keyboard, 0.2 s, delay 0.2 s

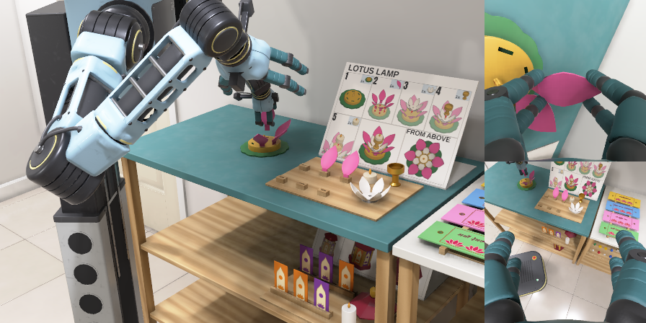R 21 280 1027, 33 57 75, 93 -5 -37, 112, tips 19 -66 131, 19 66 131, -19 66 131, -19 -66 131. L 48 642 1927, 14 75 65, 16 -66 73, 47, tips 18 31 131, 19 -32 131, -19 -31 131, -19 31 131. Base. Camera 739, -2 38 92, 100 6 0

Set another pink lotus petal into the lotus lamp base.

L> s1 x15
